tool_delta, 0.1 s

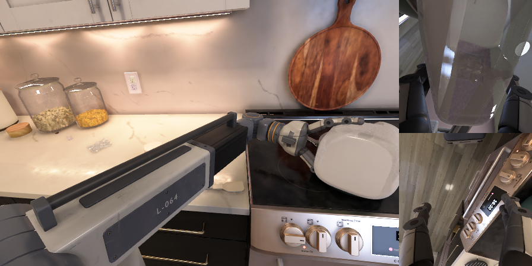R 430 322 134, 0 100 0, -34 0 94, 126, tips 0 -75 146, 12 74 147, -12 74 147. L 313 299 373, 72 -2 -69, 15 -97 18, 120, tips 0 76 144, 12 -60 149, -12 -62 148. Camera 483, -4 51 86, 100 8 0

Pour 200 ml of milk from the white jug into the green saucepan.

R500500500 L506501499500501488485t500457507i500526501m500531500
